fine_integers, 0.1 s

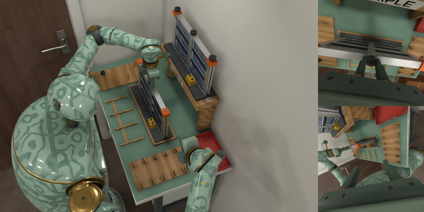R 432 -140 326, -3 70 -71, 4 -71 -70, 69. L 452 285 214, -1 0 -100, -2 -100 0, 25. Base. Camera 176 -625 1259, 20 58 -79, 95 -32 1
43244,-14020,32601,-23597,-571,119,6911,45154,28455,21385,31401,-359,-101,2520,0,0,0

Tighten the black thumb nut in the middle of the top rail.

43339,-14054,32562,-23594,-566,128,6912,45472,28463,21338,30492,-7832,-18,0,-4,-7,-3
